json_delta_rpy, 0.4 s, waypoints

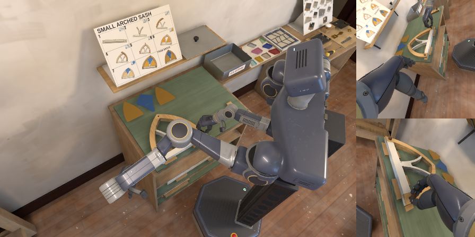R 341 -150 79, 2 5 -100, 98 18 2, 8, tips 16 35 125, 24 57 125, 6 58 126, -10 42 58, -22 41 53. L 521 342 279, -1 0 -100, -9 100 0, 96, tips 15 12 123, 21 -106 124, 4 -106 125, -13 -107 122, -28 -104 102. Base. Camera 249 655 1314, 17 -55 -81, -93 -35 4

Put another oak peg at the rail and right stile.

{"right": {"position": {"x": -0.8, "y": -0.4, "z": -2.0}, "rotation": {"roll": -0.1, "pitch": -0.5, "yaw": 0.0}, "grip": 0.00, "thumb": {"thumb_x": -0.1, "thumb_y": 8.0, "thumb_z": -2.2}, "index": {"index_x": -0.2, "index_y": -1.8, "index_z": -1.1}, "middle": {"middle_x": -0.2, "middle_y": -5.0, "middle_z": -2.0}, "ring": {"ring_x": -0.1, "ring_y": 0.3, "ring_z": 0.6}, "little": {"little_x": 0.5, "little_y": -0.5, "little_z": 0.4}}, "left": {"position": {"x": 0.2, "y": 0.2, "z": -0.1}}, "base": {"forward": 0.1, "left": 0.0, "turn_left": 0.0}}
